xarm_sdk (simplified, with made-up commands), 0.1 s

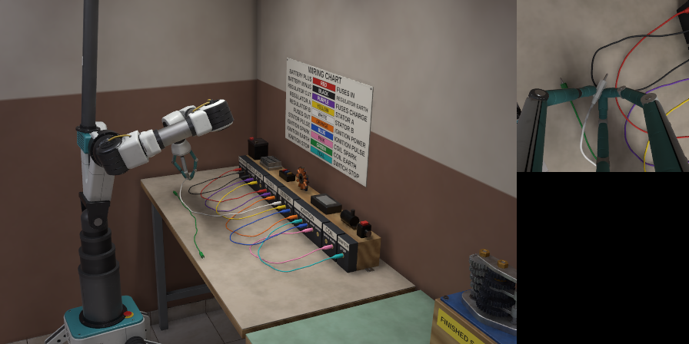R 449 99 85, 29 21 -93, 58 -81 0, 5, tips 0 -18 198, 5 1 200, -2 2 199. Base. Camera -429 -2183 997, 44 83 -34, 88 -47 0
arm.set_servo_cartesian([448.9, 99.2, 84.5, 180.0, -21.0, 35.5])
arm.set_gripper_position(23)
arm.move_thumb(0.0, -18.3, 197.9)
arm.move_index(4.9, 1.3, 199.8)
arm.move_middle(-2.2, 1.7, 198.6)
base.move(0.0, 0.0, 0.0)

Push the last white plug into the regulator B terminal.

arm.set_servo_cartesian([508.6, 50.5, 85.6, 180.1, -21.0, 19.9])
arm.set_gripper_position(94)
arm.move_thumb(0.0, -2.8, 193.6)
arm.move_index(-20.2, -11.7, 187.7)
arm.move_middle(19.0, -11.2, 187.5)
